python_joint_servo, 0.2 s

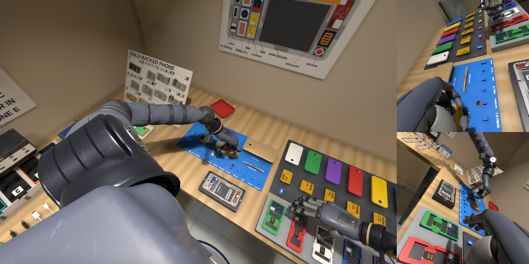R joints 26 25 -35 85 84 -76 -73, 460 -65 89, -4 26 -97, -13 96 26, 96, tips 15 -12 123, 21 106 124, 4 106 125, -13 107 122, -28 104 102. L joints 15 60 -38 93 88 -43 -35, 453 300 53, -10 -13 -99, -72 69 -2, 6, tips 17 -32 107, 18 -62 108, 7 -43 74, -10 -40 66, -22 -39 59. Torso joints 814. Base. Head 51 51. Camera 98 60 715, 39 49 -78, 78 -62 0
right.servo_j([0.456, 0.437, -0.614, 1.489, 1.458, -1.326, -1.274])
right.gripper.move(0.096)
right.move_thumb(0.015, -0.012, 0.123)
right.move_index(0.021, 0.106, 0.124)
right.move_middle(0.004, 0.106, 0.125)
right.move_ring(-0.013, 0.107, 0.122)
right.move_little(-0.028, 0.104, 0.102)
left.servo_j([0.255, 1.042, -0.671, 1.629, 1.542, -0.753, -0.615])
left.gripper.move(0.006)
left.move_thumb(0.017, -0.032, 0.107)
left.move_index(0.018, -0.062, 0.108)
left.move_middle(0.007, -0.043, 0.074)
left.move_ring(-0.010, -0.040, 0.066)
left.move_little(-0.022, -0.039, 0.059)
torso.move(0.814)
base.move(0.000, 0.000, 0.000)
head.move(0.898, 0.891)

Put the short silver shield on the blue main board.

right.servo_j([0.456, 0.437, -0.614, 1.488, 1.458, -1.326, -1.274])
left.servo_j([0.348, 0.969, -0.669, 1.500, 1.459, -0.756, -0.504])
left.move_thumb(0.018, -0.031, 0.107)
left.move_little(-0.021, -0.039, 0.059)
head.move(0.896, 0.891)
